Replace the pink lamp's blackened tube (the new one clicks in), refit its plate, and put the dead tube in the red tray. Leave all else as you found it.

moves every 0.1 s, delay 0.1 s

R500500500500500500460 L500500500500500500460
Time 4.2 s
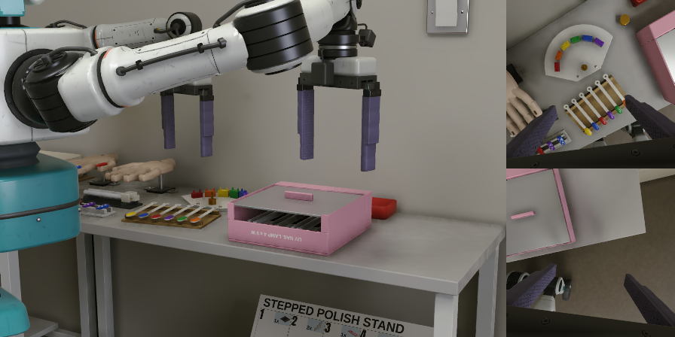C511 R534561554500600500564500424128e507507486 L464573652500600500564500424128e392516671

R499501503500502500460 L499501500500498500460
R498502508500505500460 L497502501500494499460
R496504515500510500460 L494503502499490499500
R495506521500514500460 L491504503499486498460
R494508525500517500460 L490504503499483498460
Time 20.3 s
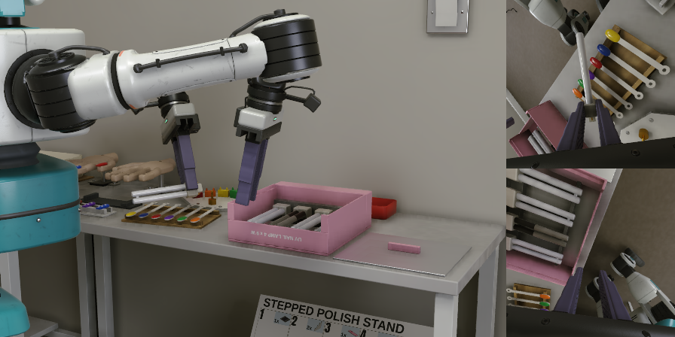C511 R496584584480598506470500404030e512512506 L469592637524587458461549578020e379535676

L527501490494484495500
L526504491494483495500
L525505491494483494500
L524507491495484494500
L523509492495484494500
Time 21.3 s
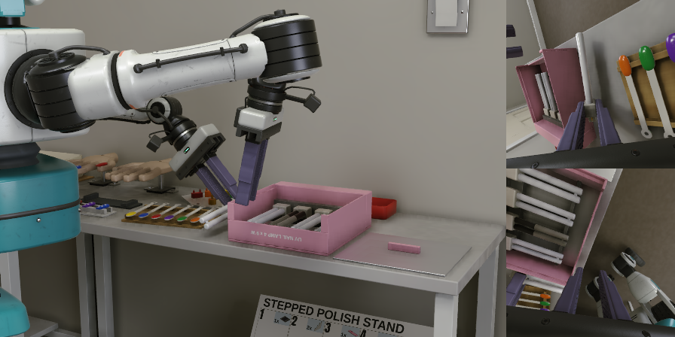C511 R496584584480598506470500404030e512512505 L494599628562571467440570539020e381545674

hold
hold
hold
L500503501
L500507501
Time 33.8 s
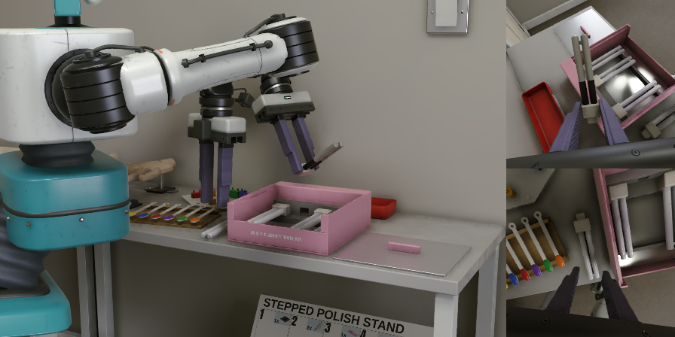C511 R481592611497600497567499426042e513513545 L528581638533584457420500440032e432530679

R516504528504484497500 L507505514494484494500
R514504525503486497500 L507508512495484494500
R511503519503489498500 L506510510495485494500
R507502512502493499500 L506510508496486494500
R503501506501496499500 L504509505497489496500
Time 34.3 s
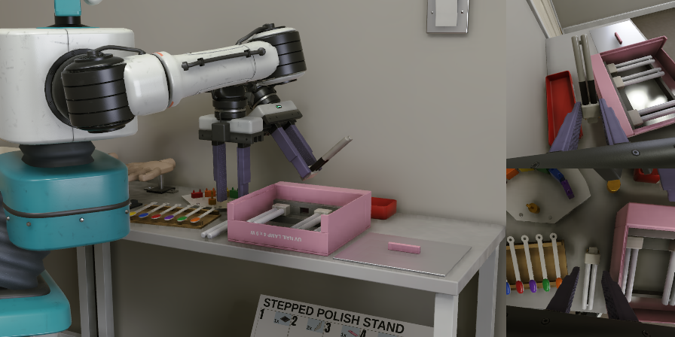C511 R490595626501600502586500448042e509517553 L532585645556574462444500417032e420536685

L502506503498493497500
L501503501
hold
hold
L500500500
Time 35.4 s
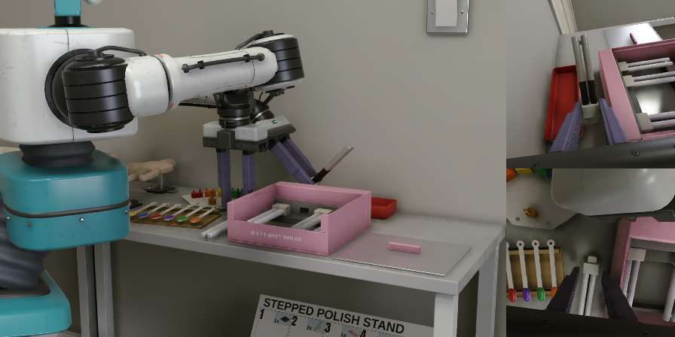C511 R492601628502600504586500450042e509522554 L533591646562571466451500413032e418539685

R500514502 L498504496
R499508500
R500503500 L499500499
hold
hold
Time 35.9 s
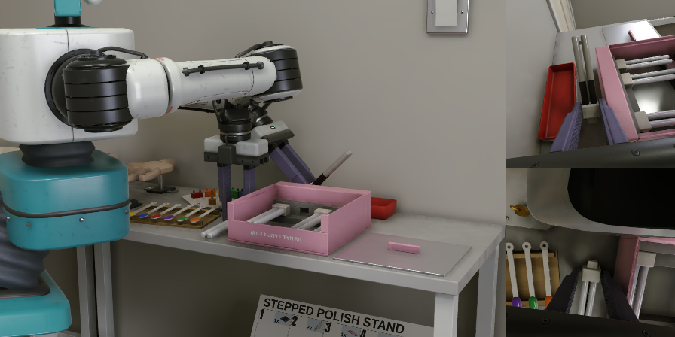C511 R492606628502600504586500450042e508524554 L532593644562571466451500413032e417539685

R500500500500500500460
R500500500500500500460
R500500500500500500460
hold
hold
R500500500500500500490
R500500500500500500490
R500500500500500500490
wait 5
R500491500
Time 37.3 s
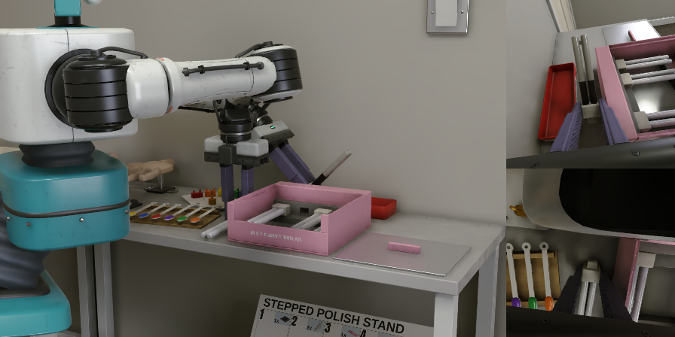C511 R492606628502600504586500450032e508524554 L532593644562571466451500413032e417539685

R500480499
R499467498499500500500
R499458498
R503457496499499501500 L500500500
R510464494
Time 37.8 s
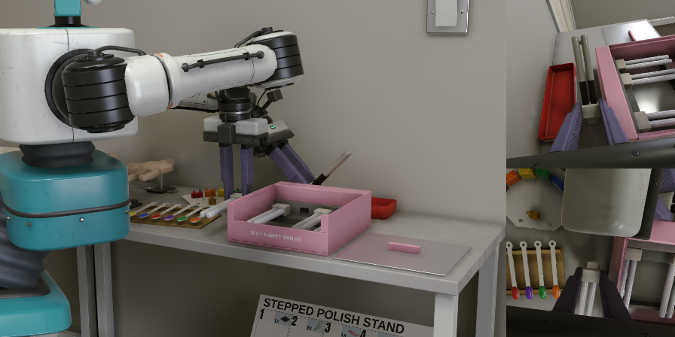C511 R492590628502600503587500450032e509515552 L532593644562571466451500413032e417539685

R524478489499500501500
R537490485e510493485
R546497482499500501500
R549500482499499500500
R542507486
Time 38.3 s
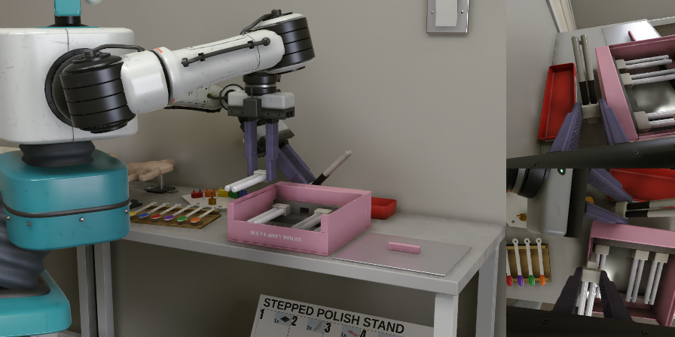C511 R507582622500600502587501451032e513512545 L532593644562571466451500413032e417539685

R531514491499500500500
R519525498
R509534503499500500500
R503531504
R501522502
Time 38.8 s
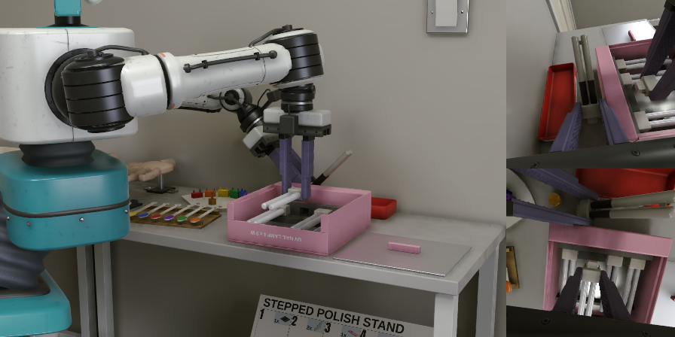C511 R522594618499600500587501451032e515520544 L532593644562571466451500413032e417539685

R500516500
R499514500
R500508500
hold
hold
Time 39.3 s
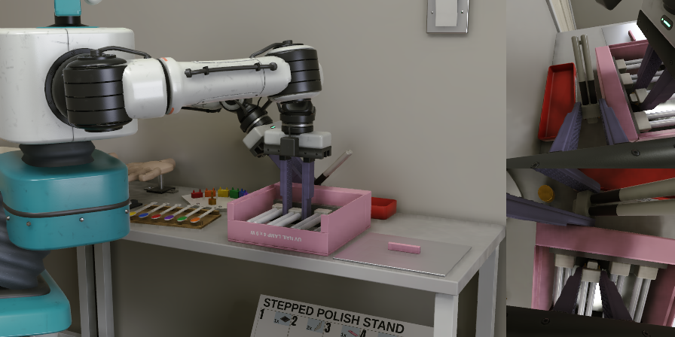C511 R522601618500600500587500451032e515523544 L532593644562571466451500413032e417539685

hold
R502500504
R504501508
R504501510
R505500509
R505499509
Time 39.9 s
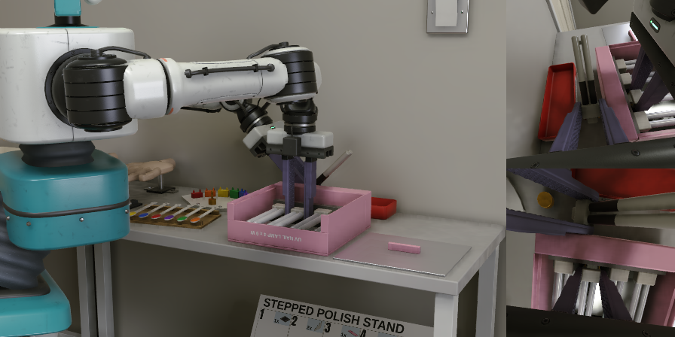C511 R523601621500600500587500451032e514524547 L532593644562571466451500413032e417539685

R505500509
R506500512501500499500
R508500514
R507500512
hold
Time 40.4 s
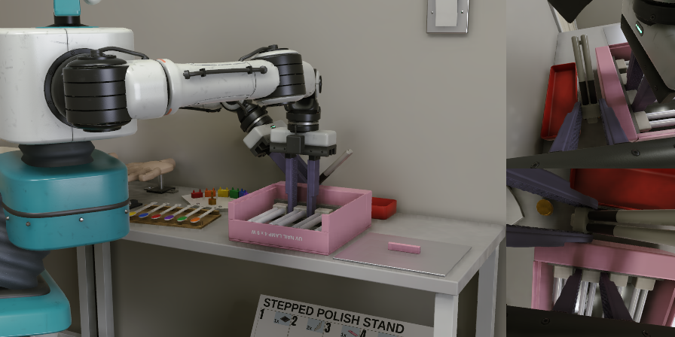C511 R525601624499600497587500452032e510525553 L533593646562571466452501412032e417539685

R503500504
R500500499
R498500495
R496500492
R496499493
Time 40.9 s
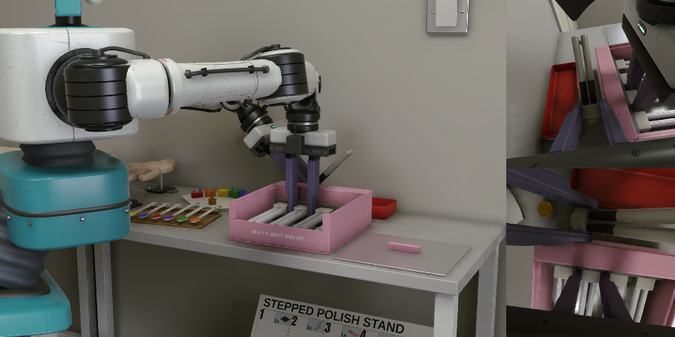C511 R525601624500600500588500452032e512524549 L532593646562571466452500412032e417539685

R497499494 L500500496
R498499496 L500500499
hold
R500500500500500500500
hold
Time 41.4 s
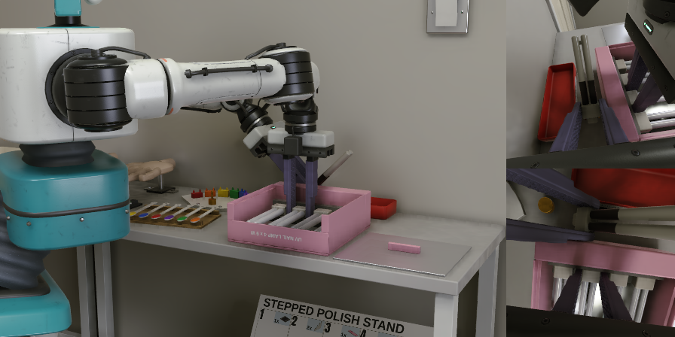C511 R524601623501600501588500452032e513524548 L532593644562571465451500413032e418539685

hold
hold
R500500499500500500510
R500500500500500500505
hold
hold
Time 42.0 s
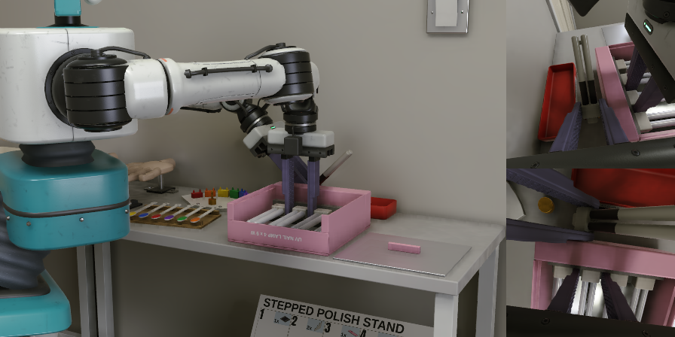C511 R524601623501600501588500452041e513524548 L532593644562571466451500413032e418539685

R500499500
R499492499
R499482497499501501500
R504473492
R510468486500501500503
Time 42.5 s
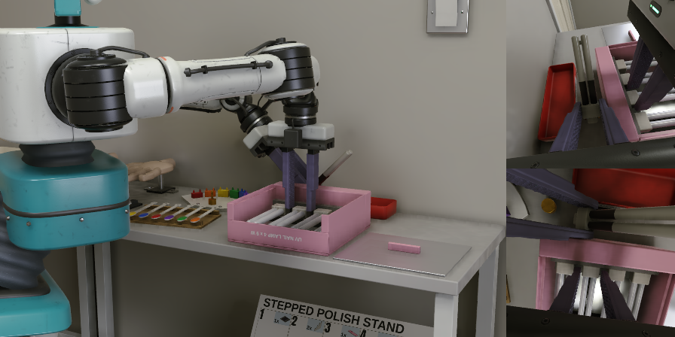C511 R524594621500600500587500451037e513521547 L532593644562571466451500413032e418539685

R515471480500504500500
R518478477500508500500
R520487477500513500500
R520495479500517500500
R519499480500518501500
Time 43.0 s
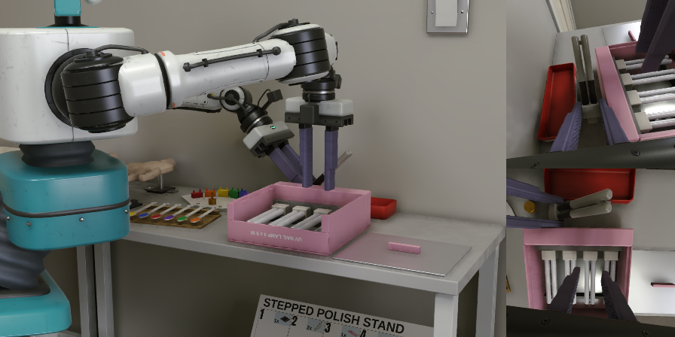C511 R533584611501600501579500438040e518515538 L532593644562571466451500413032e418539685

R519500481499519501500
R520500480499519500500
R520500480500519500500
R519500480500519500500
R519500480500519500500
